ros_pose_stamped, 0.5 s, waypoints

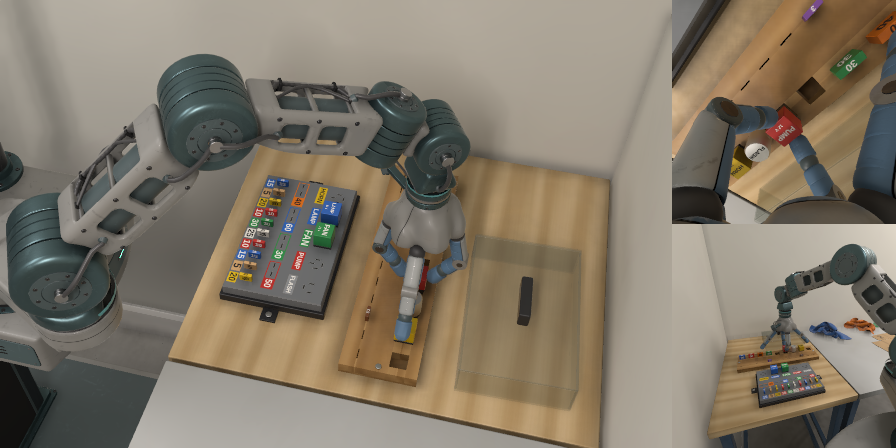R 613 154 860, 0 0 -100, 100 -1 0, 25, tips 0 -22 157, 119 0 143, 0 22 157, -118 0 143. Base. Camera 675 -619 1833, -15 64 -75, 97 24 1
pose: {position: {x: 0.6129, y: 0.1542, z: 0.8598}, orientation: {x: 0.709, y: 0.705, z: -0.001, w: 0.001}}
gripper: {position: 0.0247}
thumb: {thumb_x: 0.0000, thumb_y: -0.0217, thumb_z: 0.1570}
index: {index_x: 0.1189, index_y: 0.0000, index_z: 0.1427}
middle: {middle_x: 0.0000, middle_y: 0.0221, middle_z: 0.1571}
ring: {ring_x: -0.1184, ring_y: 0.0000, ring_z: 0.1428}
base: {forward: 0.0000, left: 0.0000, turn_left: 0.000}

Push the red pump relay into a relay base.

pose: {position: {x: 0.5536, y: 0.1532, z: 0.8820}, orientation: {x: 0.709, y: 0.705, z: -0.001, w: 0.001}}
gripper: {position: 0.0102}
thumb: {thumb_x: 0.0000, thumb_y: -0.0196, thumb_z: 0.1564}
index: {index_x: 0.1143, index_y: 0.0000, index_z: 0.1456}
middle: {middle_x: 0.0000, middle_y: 0.0176, middle_z: 0.1555}
ring: {ring_x: -0.1122, ring_y: 0.0000, ring_z: 0.1479}
base: {forward: 0.0001, left: 0.0000, turn_left: 0.000}
